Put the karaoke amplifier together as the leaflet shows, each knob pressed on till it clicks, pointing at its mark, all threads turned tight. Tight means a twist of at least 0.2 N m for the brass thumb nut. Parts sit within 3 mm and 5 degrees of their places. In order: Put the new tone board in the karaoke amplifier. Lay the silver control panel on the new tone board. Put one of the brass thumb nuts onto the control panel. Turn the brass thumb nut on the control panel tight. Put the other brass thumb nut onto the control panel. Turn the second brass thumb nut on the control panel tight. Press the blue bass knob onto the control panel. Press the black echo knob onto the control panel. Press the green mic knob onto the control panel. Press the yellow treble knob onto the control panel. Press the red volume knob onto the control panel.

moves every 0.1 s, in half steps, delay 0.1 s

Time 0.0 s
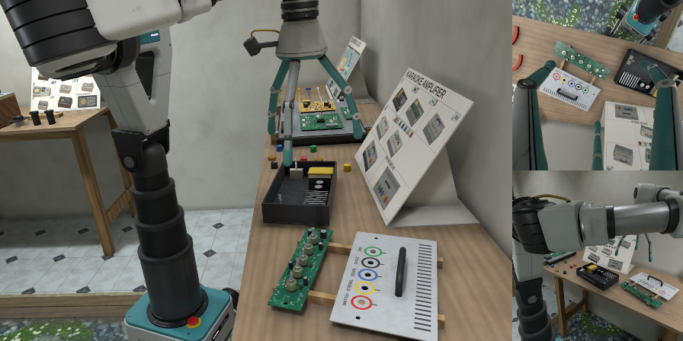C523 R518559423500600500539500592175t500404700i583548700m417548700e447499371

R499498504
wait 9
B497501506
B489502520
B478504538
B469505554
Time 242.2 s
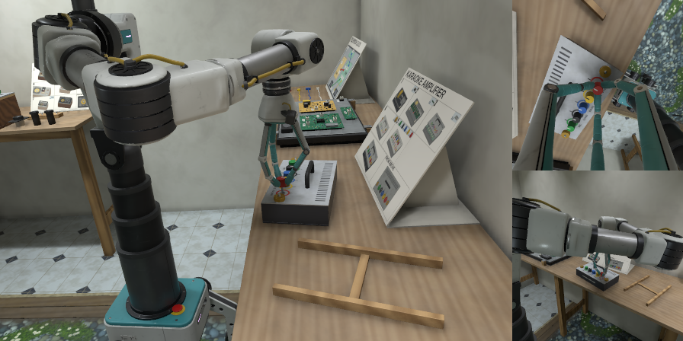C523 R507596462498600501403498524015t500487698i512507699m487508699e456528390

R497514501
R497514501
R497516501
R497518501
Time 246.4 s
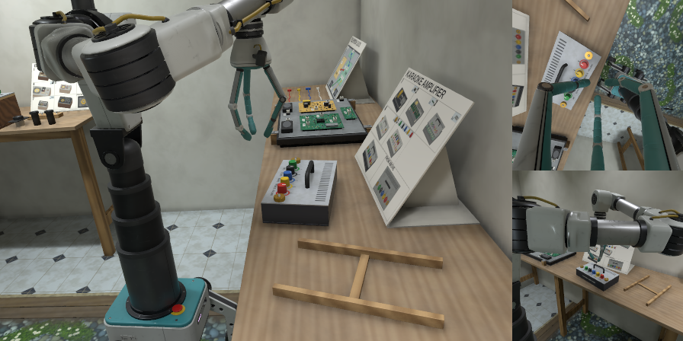C523 R494567466498600502403497524033t500476699i520512699m480511699e457516389

hold
hold
hold
hold
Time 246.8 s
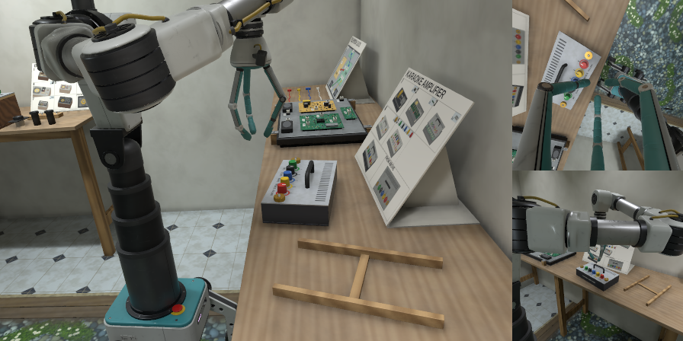C523 R494566466498600502403497524033t500476699i520512699m480511699e457516389

hold
hold
hold
hold
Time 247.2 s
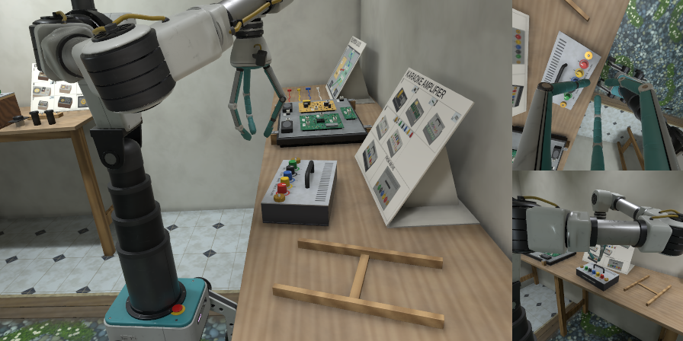C523 R494566466498600502403497524033t500476699i520512699m480511699e457516389

done
